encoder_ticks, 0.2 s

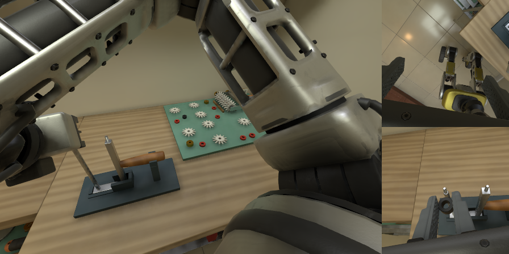R joints 128 10 -104 121 -102 96 125, 412 -42 1085, 74 -26 -62, -33 -94 0, 20. L joints -21 147 56 75 140 -115 36, 366 233 1301, 0 0 -100, 0 -100 0, 110. Torso joints 382. Base. Head -46 37. Camera 101 -62 1270, 56 -57 -60, -72 -70 0
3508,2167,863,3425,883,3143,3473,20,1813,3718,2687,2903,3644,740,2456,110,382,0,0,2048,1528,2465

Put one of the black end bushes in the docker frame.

3502,2179,851,3416,864,3131,3457,12,1812,3718,2687,2902,3644,740,2456,110,382,0,0,2048,1528,2465
